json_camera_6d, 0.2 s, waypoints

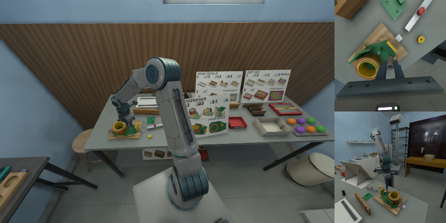R -262 90 777, 0 69 72, 82 42 -40, 20. Base. Head -25 46. Camera 731, 0 -70 -72
{"arm": {"position": [-0.262, 0.090, 0.777], "rotation": [0.577, -0.587, 0.567, 0.816, 0.419, -0.398], "gripper": 0.020}, "base": [0.000, 0.000, 0.000], "head": [-0.437, 0.801]}

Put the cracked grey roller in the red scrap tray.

{"arm": {"position": [-0.240, 0.065, 0.742], "rotation": [0.595, -0.575, 0.561, 0.804, 0.430, -0.412], "gripper": 0.000}, "base": [0.000, 0.000, 0.000], "head": [-0.440, 0.802]}
